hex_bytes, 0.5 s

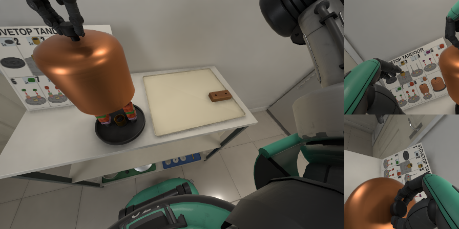R -203 99 279, 0 100 0, -96 0 29, 23, tips 15 26 124, 24 65 126, 6 64 125, -10 43 56, -22 42 51. L -366 79 131, 12 91 40, 32 35 -88, 96, tips 15 12 123, 21 -106 124, 4 -106 125, -13 -107 122, -28 -104 102. Base. Camera 444, 5 81 58, 100 -6 0

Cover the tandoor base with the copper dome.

8D1755A5C800800800E84800800800800800800800800800800800800800800800800800800800800800000800800800800800800800800800800800800800800800800800800
